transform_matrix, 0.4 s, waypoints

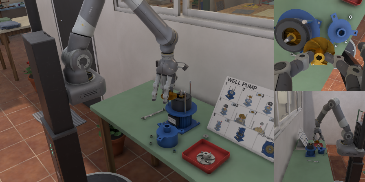R 424 -242 247, 0 0 -100, -91 -41 0, 20, tips 0 -23 175, 30 95 176, 0 20 177, -30 96 176. Camera -330 -1245 891, 44 78 -45, 85 -53 -8
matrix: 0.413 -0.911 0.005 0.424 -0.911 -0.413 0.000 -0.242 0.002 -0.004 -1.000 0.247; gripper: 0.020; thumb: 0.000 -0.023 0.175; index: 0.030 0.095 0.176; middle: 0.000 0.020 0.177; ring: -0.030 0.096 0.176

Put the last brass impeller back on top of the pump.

matrix: 0.407 -0.913 0.005 0.502 -0.913 -0.407 0.000 -0.234 0.002 -0.005 -1.000 0.312; gripper: 0.005; thumb: 0.000 -0.014 0.172; middle: 0.000 0.006 0.172
